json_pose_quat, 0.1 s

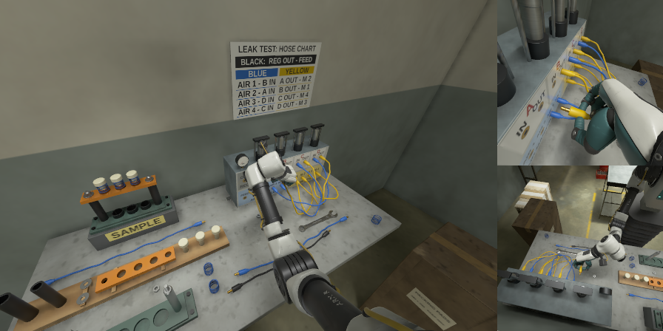R 604 -391 1003, 43 2 -90, 4 -100 0, 2, tips 17 34 106, 18 58 108, 7 45 62, -10 43 55, -22 42 51. Base. Head -22 33. Camera 85 -37 1499, 76 -31 -56, -38 -93 1
{"arm": {"position": [0.604, -0.391, 1.003], "rotation": [0.006, -0.976, -0.018, -0.218], "gripper": 0.002, "thumb": [0.017, 0.034, 0.106], "index": [0.018, 0.058, 0.108], "middle": [0.007, 0.045, 0.062], "ring": [-0.010, 0.043, 0.055], "little": [-0.022, 0.042, 0.051]}, "base": [0.000, 0.000, 0.000], "head": [-0.385, 0.578]}

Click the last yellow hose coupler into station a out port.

{"arm": {"position": [0.621, -0.389, 0.985], "rotation": [0.005, -0.975, -0.019, -0.220], "gripper": 0.000, "thumb": [0.021, 0.060, 0.089], "index": [0.025, 0.033, 0.088], "little": [-0.022, 0.043, 0.050]}}
